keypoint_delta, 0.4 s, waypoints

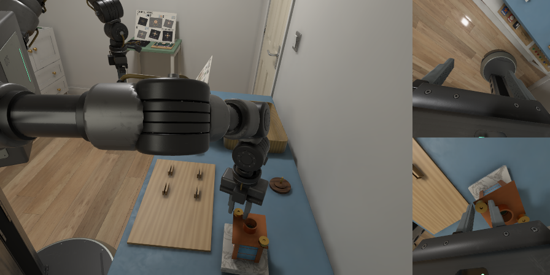R 125 542 453, 0 100 0, 91 0 -41, 31. L -342 435 1052, 0 100 0, 40 0 -92, 110. Base. Camera 667, 4 56 83, 100 -7 0

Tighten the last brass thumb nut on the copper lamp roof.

R500500500499499463503499537 L500500500 B500500500
